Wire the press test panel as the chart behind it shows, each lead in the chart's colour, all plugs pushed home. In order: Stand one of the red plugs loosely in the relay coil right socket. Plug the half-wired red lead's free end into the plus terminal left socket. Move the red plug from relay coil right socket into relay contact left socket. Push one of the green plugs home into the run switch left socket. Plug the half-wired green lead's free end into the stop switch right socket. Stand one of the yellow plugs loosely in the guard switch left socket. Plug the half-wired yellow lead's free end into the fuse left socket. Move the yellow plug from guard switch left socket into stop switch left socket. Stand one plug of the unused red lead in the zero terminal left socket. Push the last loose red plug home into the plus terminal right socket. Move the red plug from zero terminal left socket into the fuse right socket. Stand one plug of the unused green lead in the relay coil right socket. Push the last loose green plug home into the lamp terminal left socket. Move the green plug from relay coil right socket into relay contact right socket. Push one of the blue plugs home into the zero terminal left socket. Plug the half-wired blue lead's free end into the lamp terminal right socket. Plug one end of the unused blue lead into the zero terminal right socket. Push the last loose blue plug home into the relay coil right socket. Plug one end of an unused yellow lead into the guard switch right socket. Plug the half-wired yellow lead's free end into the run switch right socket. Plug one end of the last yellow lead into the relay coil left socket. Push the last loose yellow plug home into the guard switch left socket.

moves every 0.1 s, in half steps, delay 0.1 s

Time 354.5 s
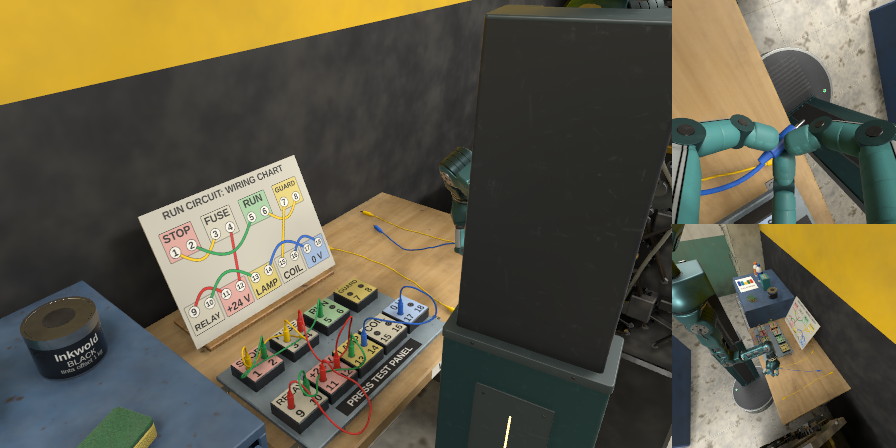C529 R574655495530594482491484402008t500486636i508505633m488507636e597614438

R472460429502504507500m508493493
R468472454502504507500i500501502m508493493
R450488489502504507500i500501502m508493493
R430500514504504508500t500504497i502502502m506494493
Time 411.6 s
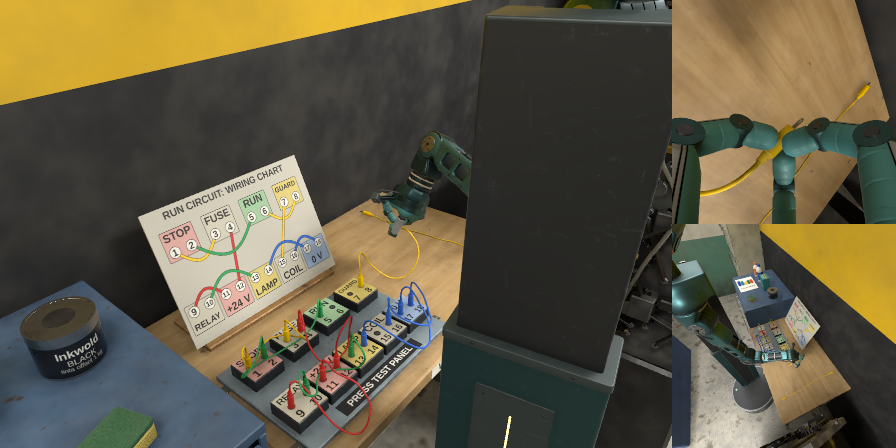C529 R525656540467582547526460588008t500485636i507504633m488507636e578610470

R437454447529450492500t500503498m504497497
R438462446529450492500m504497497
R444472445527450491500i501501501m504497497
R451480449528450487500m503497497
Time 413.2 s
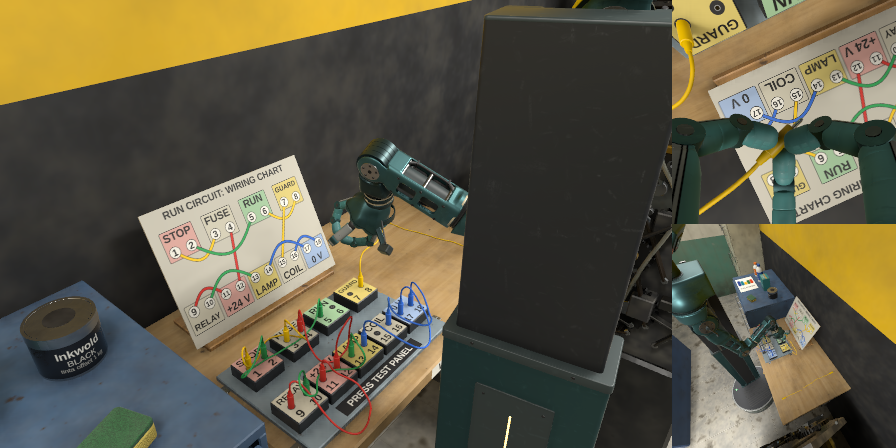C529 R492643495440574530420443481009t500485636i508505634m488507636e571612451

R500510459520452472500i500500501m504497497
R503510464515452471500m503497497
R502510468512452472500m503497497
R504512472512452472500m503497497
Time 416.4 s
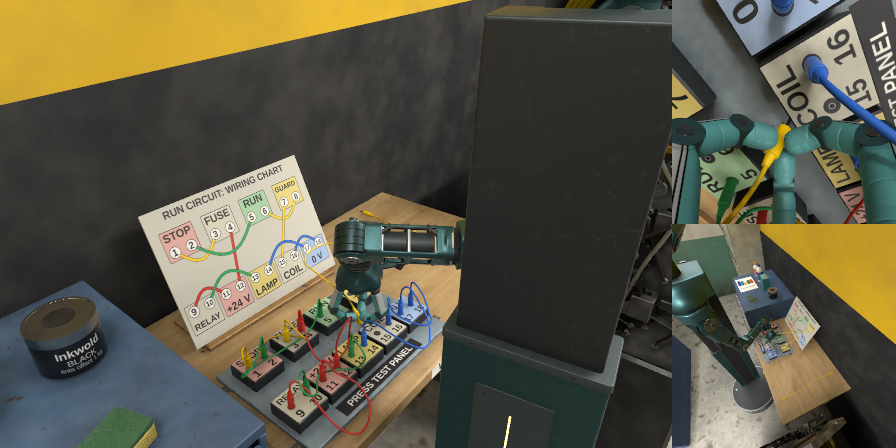C529 R504674467499600500480500402009t500486637i508505633m487507637e568611445

R514496488
hold
R500496500t500505498i498499499m507496496
R495490503t500506497i497498498m508496495
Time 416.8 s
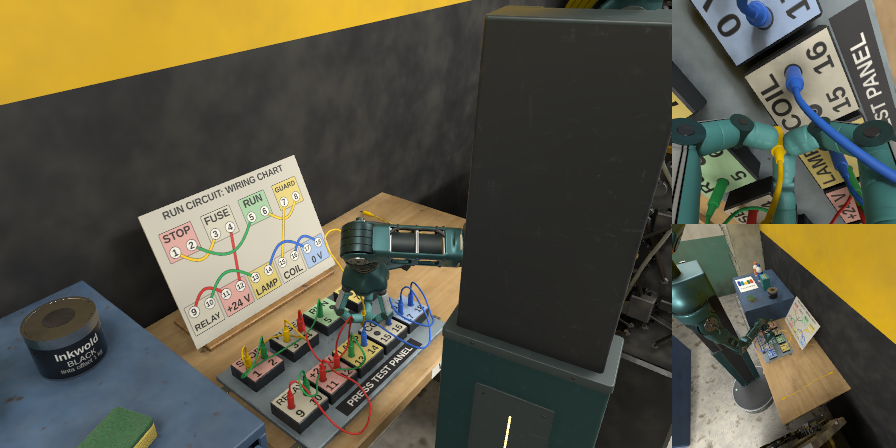C529 R507673465499600501481500402008t500486636i507504634m488507637e569612445

R493480505t500506496i496498497m508495494
R498468503500502500500t500506496m509495494
R494462508500506500500
R480462522500508500500
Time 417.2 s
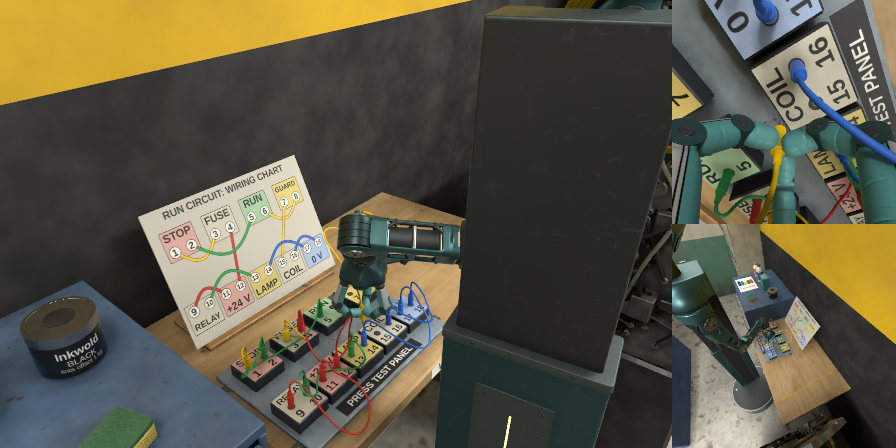C529 R506668466499600500479500402007t500486636i506504633m488507637e568611445

R463470537500510500500
R448486553498512499500
R440498560500514500500
R445508556500512500500t500507496i496498498
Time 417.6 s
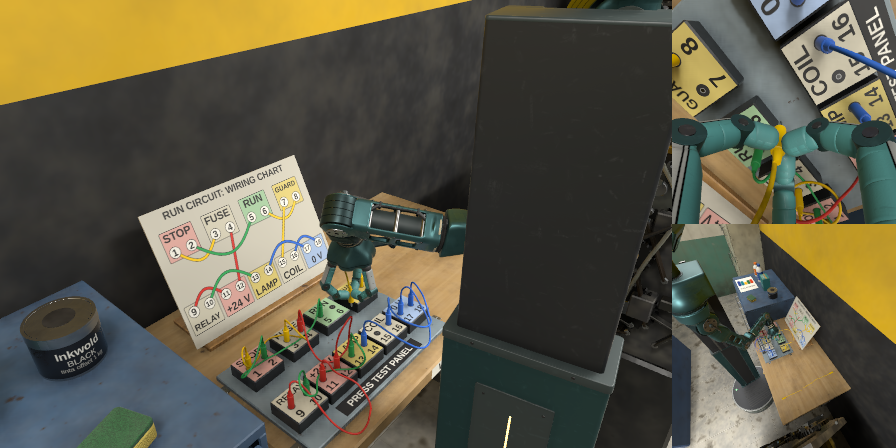C529 R497663475500600500471500404007t500486637i506504633m488507637e555606450

R459518542500510500500i495497497m510494493
R481528521502508501500t500508495i494497496m511494492
R496530505502506501500t500509494m512493491
Rt500508495m511494492
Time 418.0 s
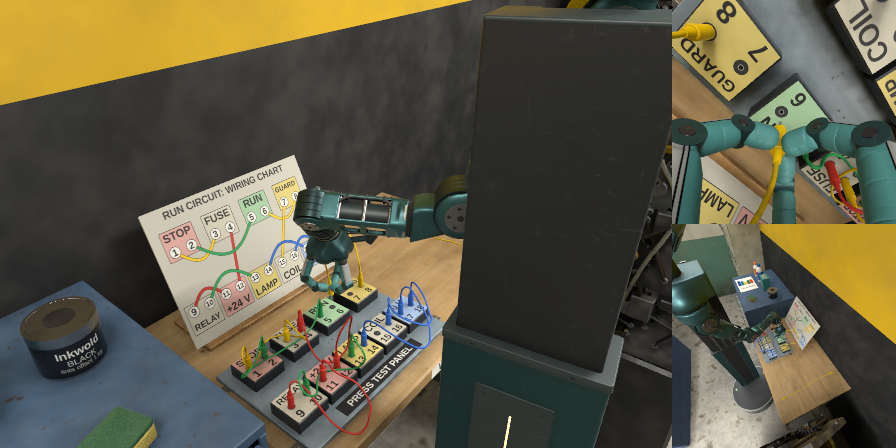C529 R489668482500600500464500407007t500486637i506504633m488507637e547602453

Rt500506496i497498498m509495494
R500500500
hold
hold
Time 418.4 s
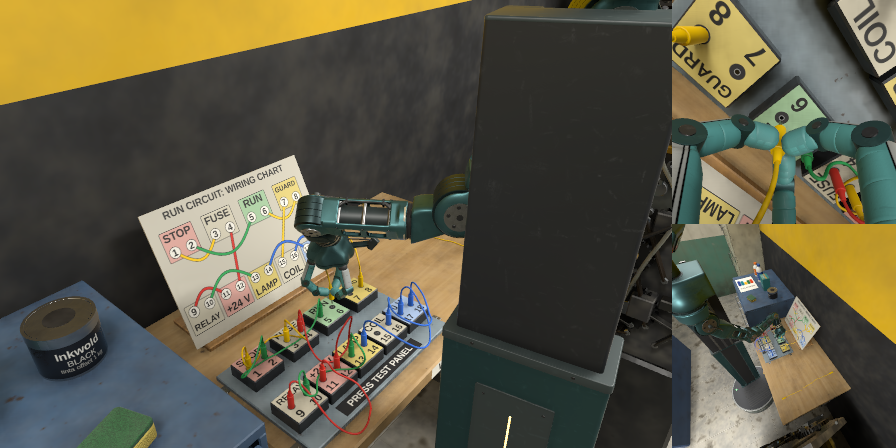C529 R489669482500600500464500407007t500486637i506504634m488507637e547602453

hold
R501500498
R505502497502500507500
R508504496504500511500
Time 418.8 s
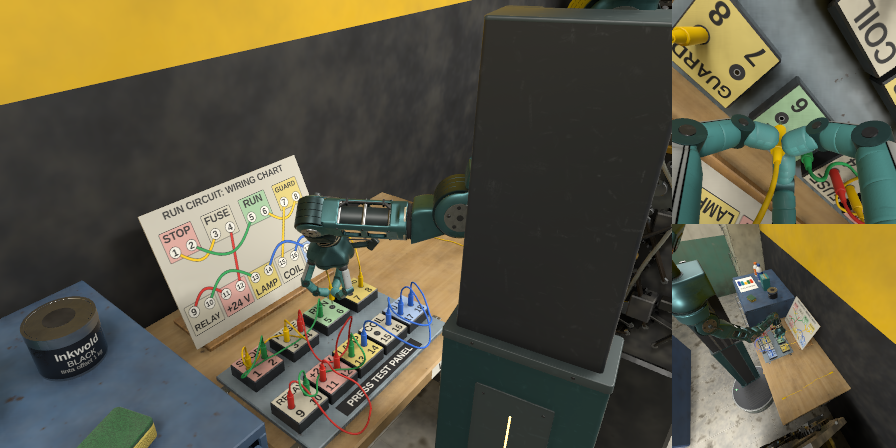C529 R490669482498600501464500407007t500486637i506504634m488507637e549603452

R505506497504500508500
R498508499
R496508499
R496508499
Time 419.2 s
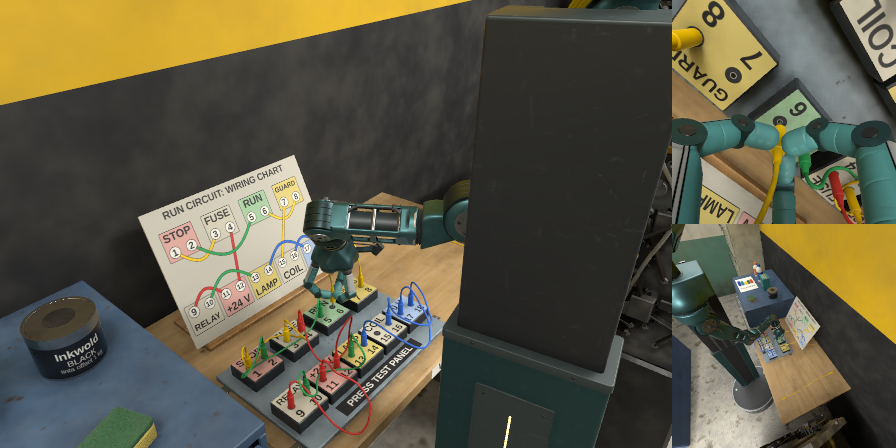C529 R490671482494600502464500407007t500486637i506504634m488507637e551604452

R497508500
R502508501
R503508500
R503510500t500507495i496497497m509495493
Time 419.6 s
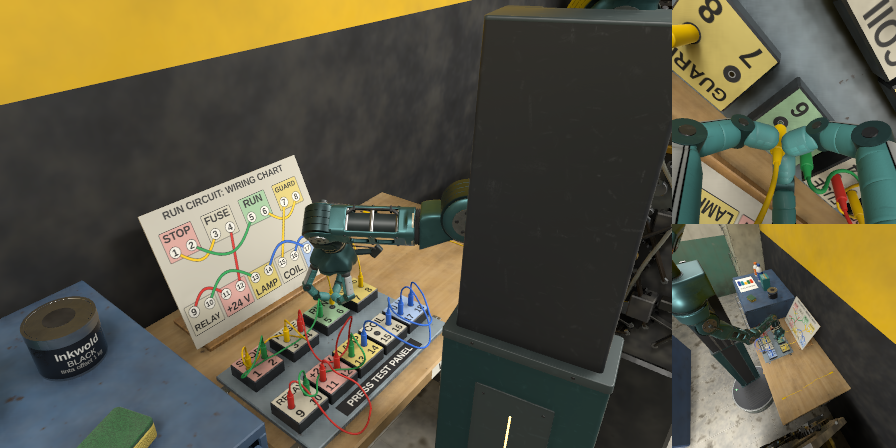C529 R490672482494600503464500407007t500486637i506504633m488507637e551604452

R501510498t500508495i495497496m510494492
Ri493496496m511493492
hold
Ri493496495
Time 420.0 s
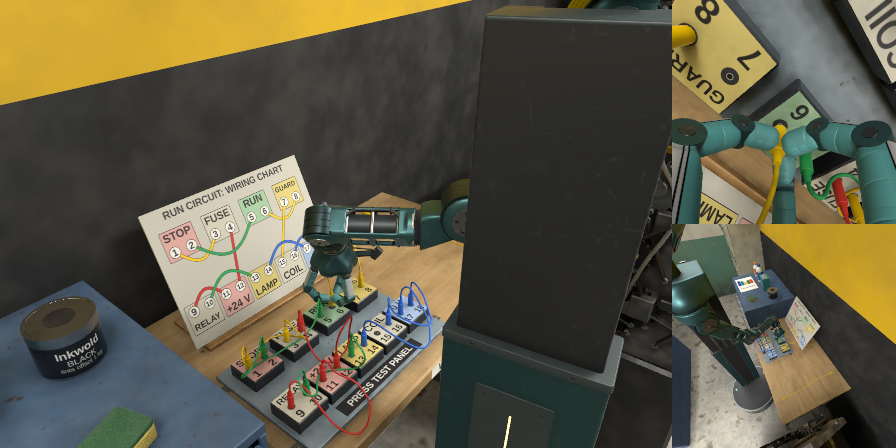C529 R490673482494600503464500407007t500486637i506504634m488507637e551604452

Rt500506496i495497496m509495494
Rt500502499i498499499m503498498
Rt500499500i501500500m499500500
Ri501501500
Rt500498500i502501500m498501500
Rt500497500i503502500m498501500
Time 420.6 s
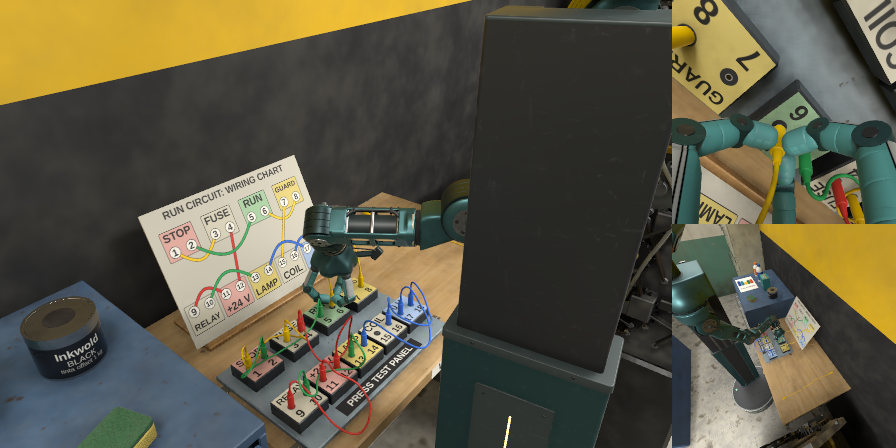C529 R490673482494600502464500407009t500485637i507504634m487508637e551604452

Rt500496500m497502500
Rt500498500m498501500
R499498502i504502502
R496496505497500495500t500501500i505503502m501500500
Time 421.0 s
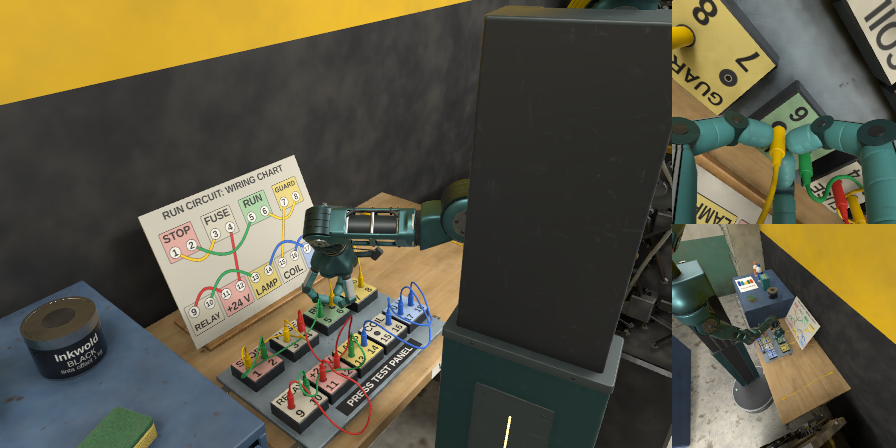C529 R490673482494600502464500407015t500482637i510506634m484509637e551604452

R494492508496500489500
R494486508496500492500
R498484503498500496500
R500488500
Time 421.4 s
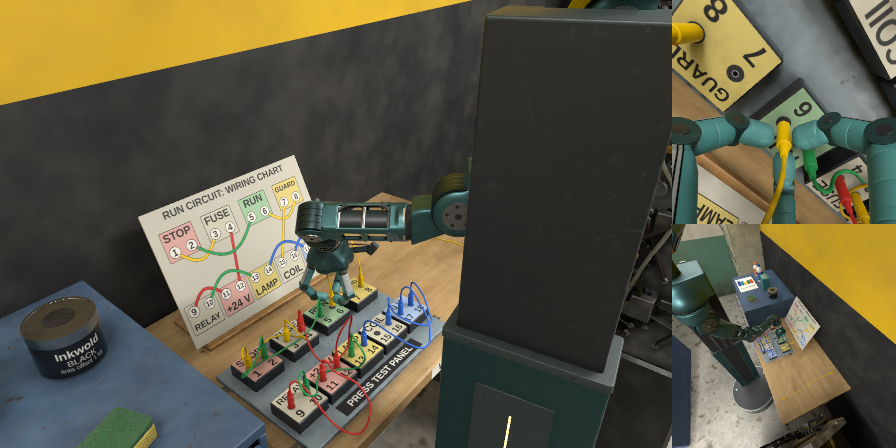C529 R489671483499600500464500407018t500482637i514508636m485509637e546601453

hold
hold
R502500501t500504500i498499501m503498500
Rt500506500i496498501m505497500
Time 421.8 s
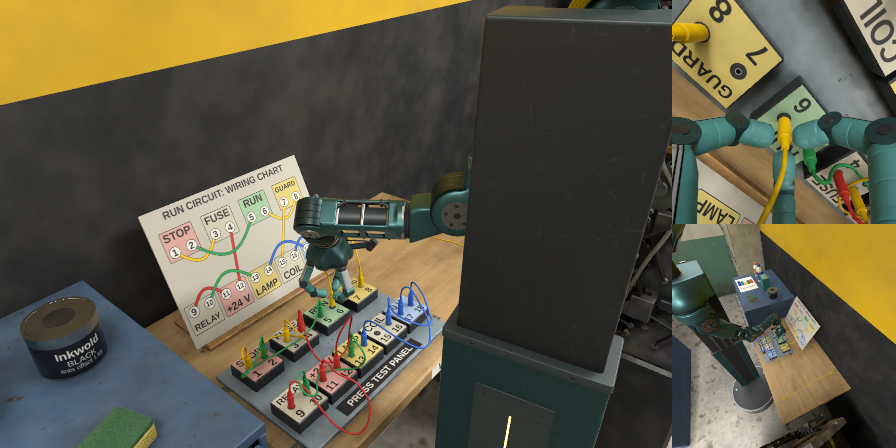C529 R489670483500600500464500407018t500483637i515508636m485509637e546601453

Ri496498500
Rt500505500i495497500m505497500
R500500500t500505500i495497500m505497500
Rt500505500i499500500m501500500
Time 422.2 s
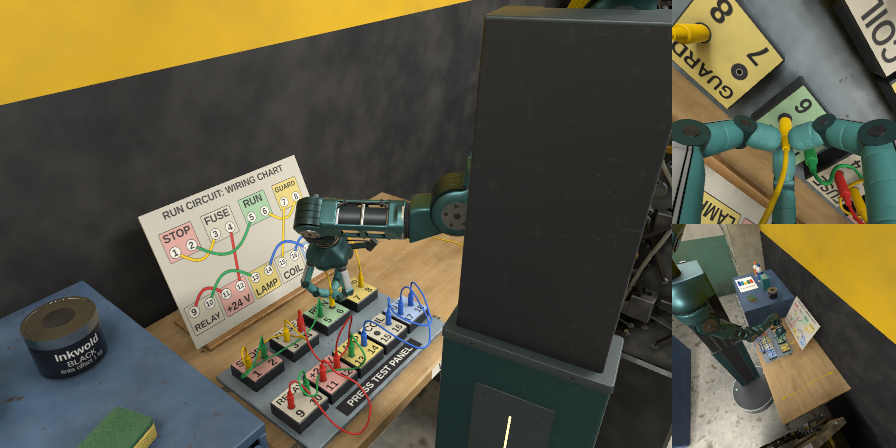C529 R489670483500600500464500407006t500489637i510506637m490506638e546601453

Rt500505496i493496494m508496494
Rt500514487i481489481m519489480
Rt500521478i472484467m528484466
Rt500523476i470483463m530483462
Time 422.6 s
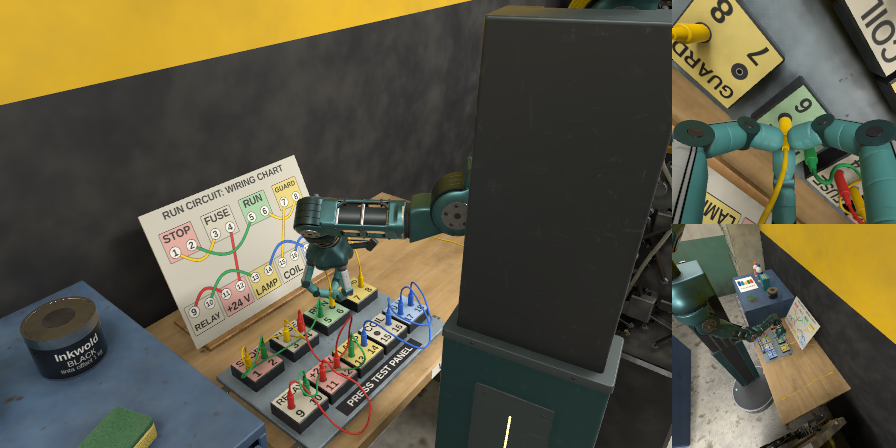C529 R489670483500600500464500407006t500490637i511506637m490506638e546601453

Ri470483464
R500506500t500522477
R500512500
R501518498
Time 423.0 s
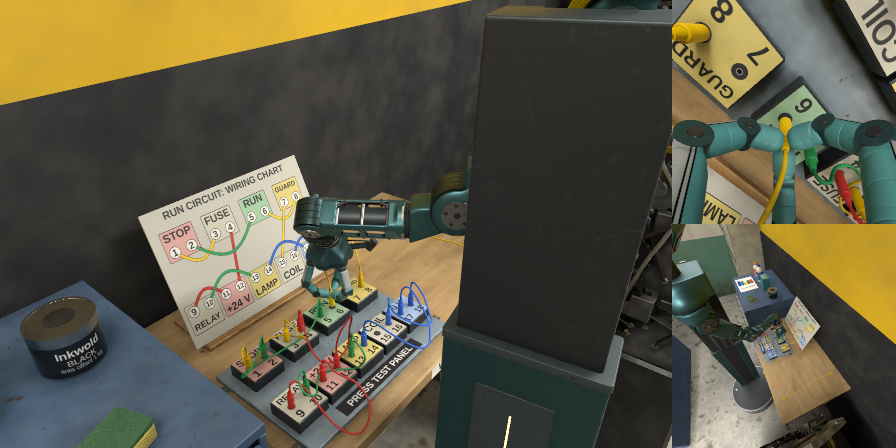C529 R489670483500600500464500407006t500490637i511506637m490506638e546601453

R501524498
R501528498
R500528500
hold
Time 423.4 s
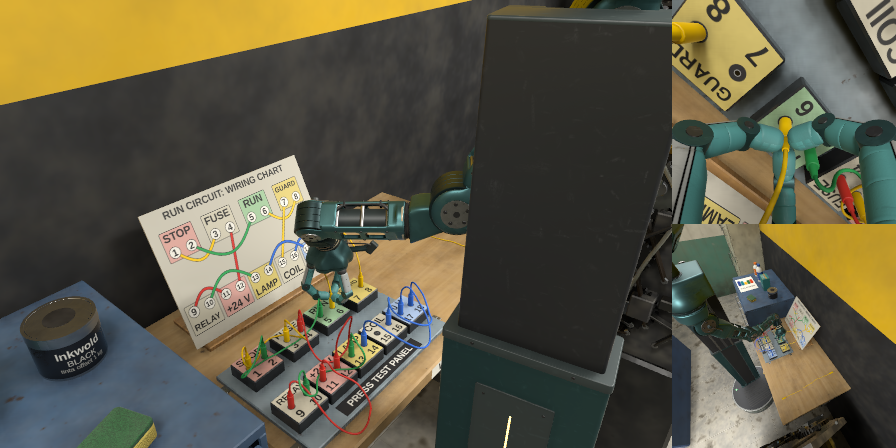C529 R489672483499600500464500407006t500490637i511506637m490506637e545600454

Ri470483466m530483464
hold
hold
R500512500500500500500t500513490i482490485m518489484
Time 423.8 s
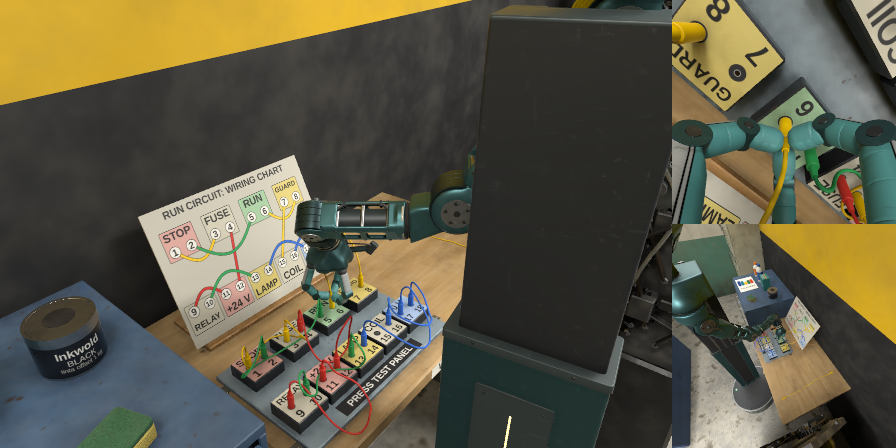C529 R489672483499600500464500407006t500490636i511506637m490506637e545600454

R500500500t500499500i499499500m501500500
R500494500500500500500i501500500m499500500
R501486498i499500500m501500500
R507466495t500499500i501500500m499500500
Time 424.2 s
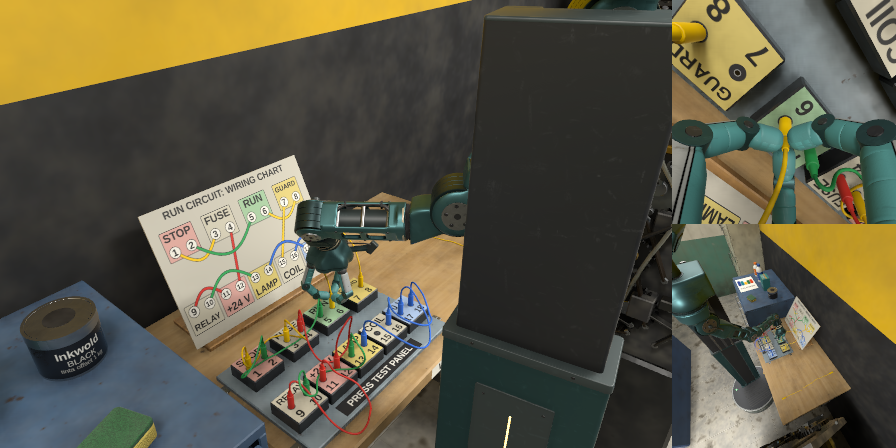C529 R489671483499600500464500407007t500490636i511506637m490506637e547602453

R514448488t500497500i502501500m498501500
R517424485497498498500t500491500i507504500m493504499
R522408489495498493500t500491500m492505498
R538418513492496491500m494503499
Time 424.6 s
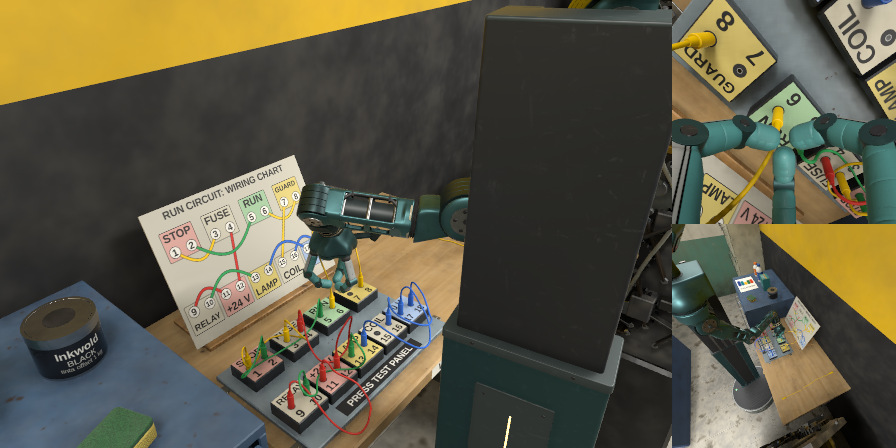C529 R492657481499600499464499407016t500483636i515508637m486508637e550604452

R560442537490496490500m498501500
R581476556489496488500
R593502566489494488500
R599518568490494490500
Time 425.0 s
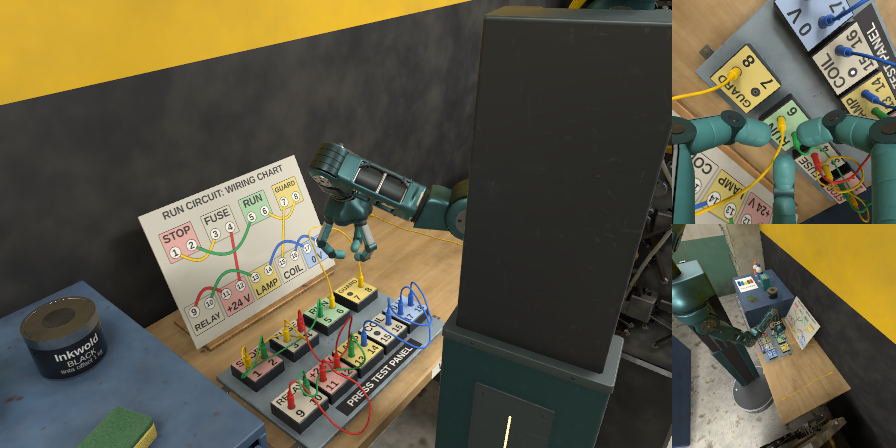C529 R506647489507599492467495406024t500479636i518510637m482510636e558607457

R597522567492496491500i500500499
R596524563490496490500
R597526561490494490500
R598528560492494491500
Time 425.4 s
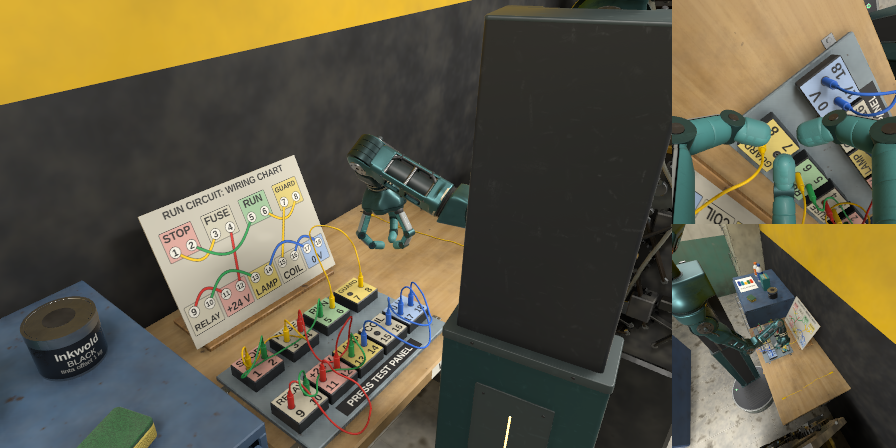C529 R528652504514598484470489405024t500479636i517510636m482510636e568610461

R601528557493496489500
R602530555492496488500
R600530554492496488500
R599530555492494491500
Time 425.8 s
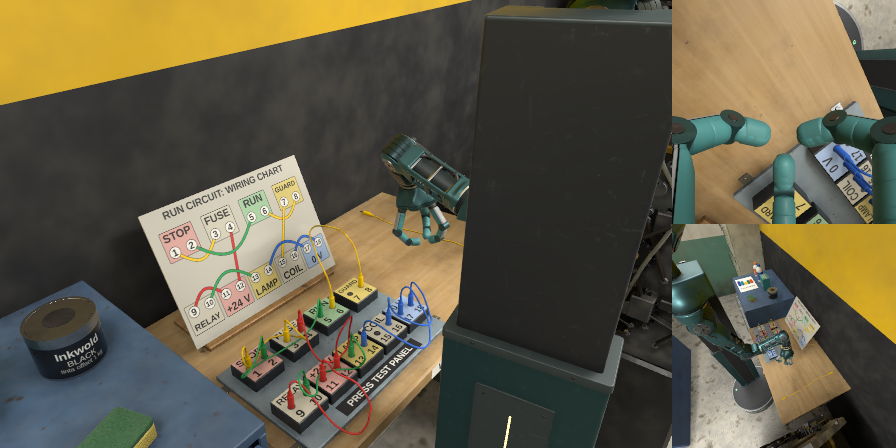C529 R550658516522595478472484405024t500479636i517510636m482510636e576611464

R599530555492494491500
R599530555493496489500
R599530555493496489500
R597530554492494491500
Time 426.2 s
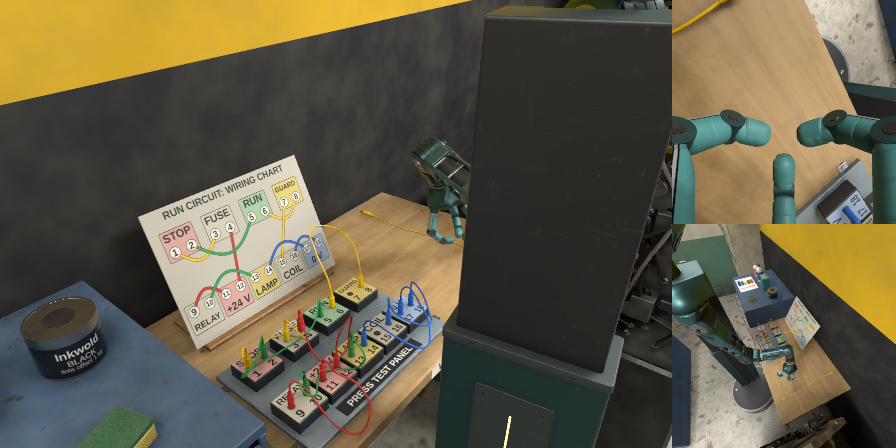C529 R569664527529592473474480405024t500479636i517510636m482510636e579610468

R594528552492494491500
R578524544495496491500
R557516535496496492500
R531508519
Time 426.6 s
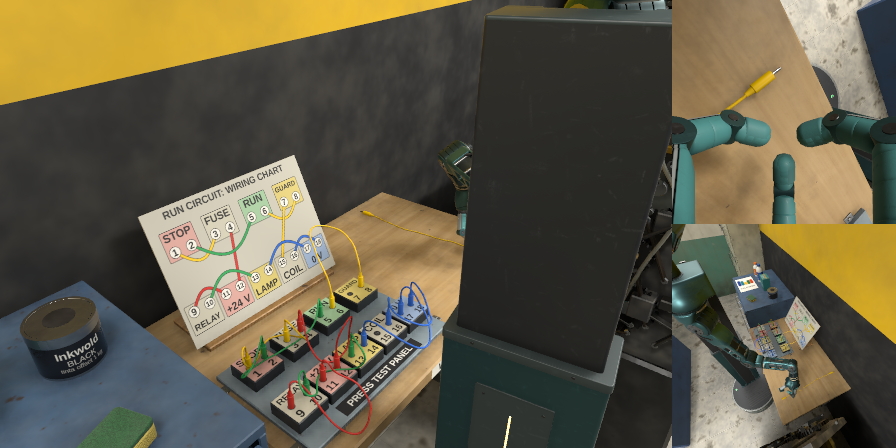C529 R590670538536588468476475406024t500479636i517510636m482510636e582608477

hold
hold
hold
R500500500
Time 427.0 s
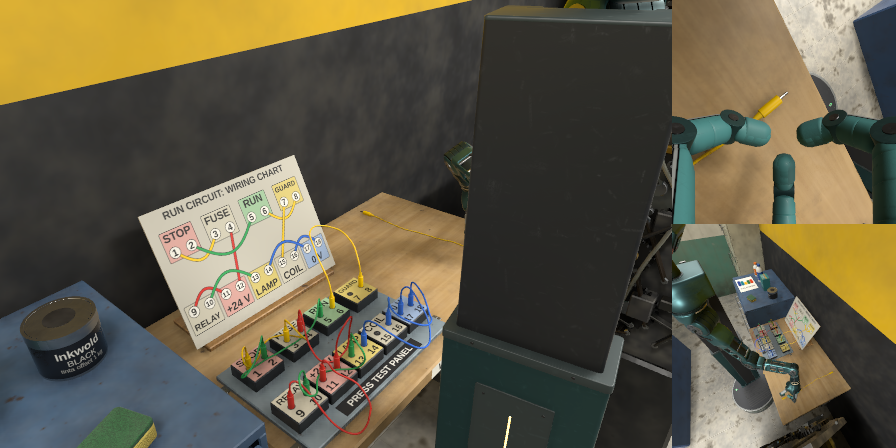C529 R594671540538587468477475406024t500479636i517510636m482510636e583607479

hold
R507510498
R518526494
R525540491500498500500
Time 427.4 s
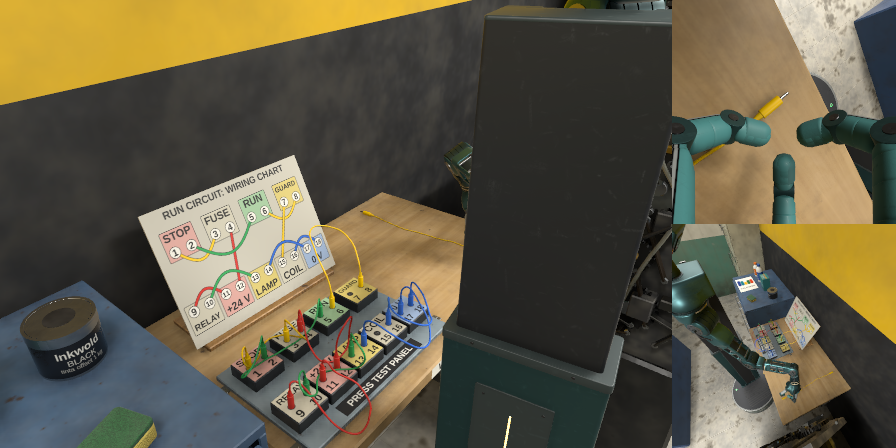C529 R594672540538587468477475406024t500479636i517510636m482510636e583607479

R526550490
R519550492500498500500
R508542496
R502528501
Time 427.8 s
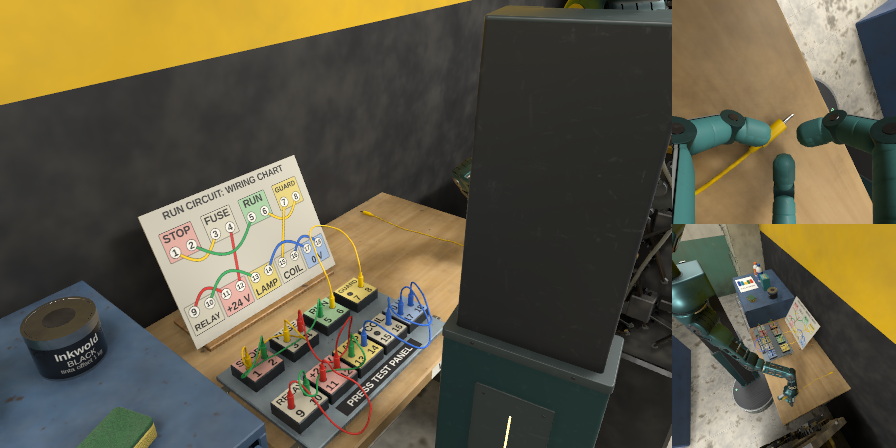C529 R599682538538587468478475406024t500479636i517510636m482510636e585607479

R500516500
R500506500
hold
hold
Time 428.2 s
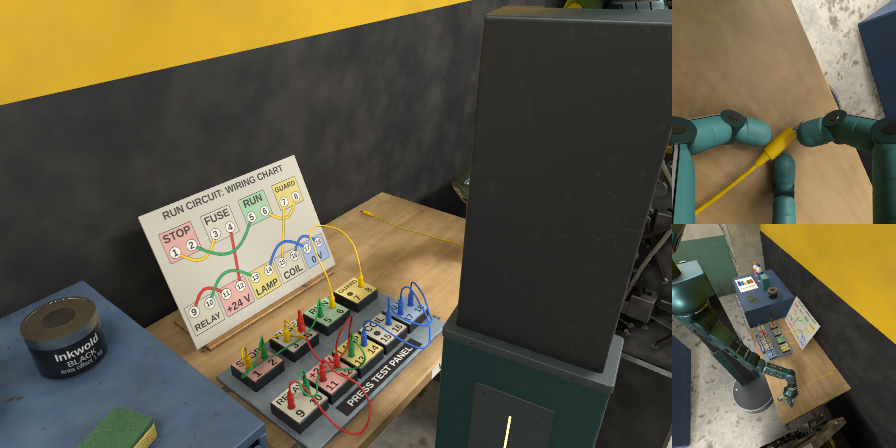C529 R600686538538587468478475406024t500480636i517510636m483510636e585606481

hold
Rt500505500i496498500m504498500
hold
Ri496498500m504498500
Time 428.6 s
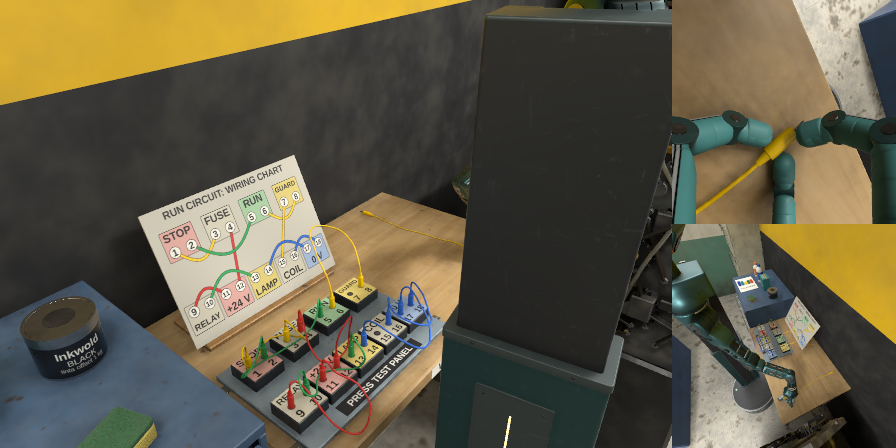C529 R599686538538587468478475406018t500483636i515509636m485509636e585606481

R501502498t500499500i499500500m501500500
Rt500501499i497498498m503498498
Rt500504498i495497497m505497497
Rt500505497i494496496m506496496
